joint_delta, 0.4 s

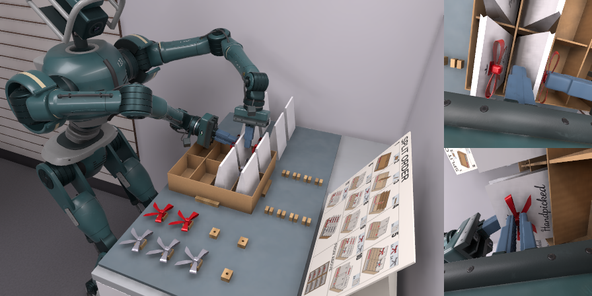R joints 98 -21 -125 89 -156 89 38, 494 162 126, 98 12 -19, -19 -2 -98, 7. L joints 104 38 -110 81 -66 70 -45, 547 173 127, 4 -26 -96, -99 -13 0, 0. Torso joints 338. Base. Camera 971 -744 778, -41 72 -55, 86 50 1

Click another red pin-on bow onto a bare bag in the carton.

R496501495479497481495499 L503503499510499501508501
